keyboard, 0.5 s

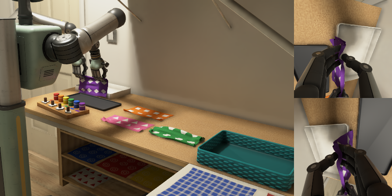R -268 476 1996, 17 96 23, -56 28 -78, 0, tips 0 -20 143, 23 -6 144, 0 -2 145, -23 -6 143. L -400 476 2100, 17 96 24, 56 -29 78, 0, tips 0 5 142, 23 -11 147, 0 -11 148, -23 -11 147. Base. Camera 1373, 1 28 96, 100 -3 0

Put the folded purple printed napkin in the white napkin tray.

R> d24 f20 w32 k2 j1 L> d23 f18 w33 k2 j2
